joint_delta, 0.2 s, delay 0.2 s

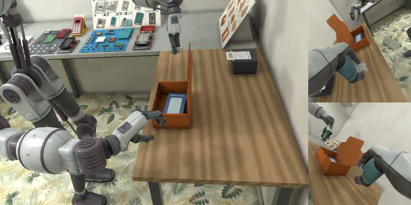R joints 1 19 18 103 98 -60 -76, 553 -304 874, 50 50 -70, 49 50 71, 39, tips 21 28 153, 30 87 155, 6 88 155. L joints 39 56 -39 100 89 -66 -57, 577 285 871, 0 0 -100, -19 98 0, 17, tips 21 -32 153, 23 -83 154, 9 -55 79. Torso joints 551. Base. Camera 718 -963 1531, -18 76 -62, 98 13 -11

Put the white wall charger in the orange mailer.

R500500500501500500501501t500499500i500500500 L473497488622294593870485t501486497i502514496m500500500
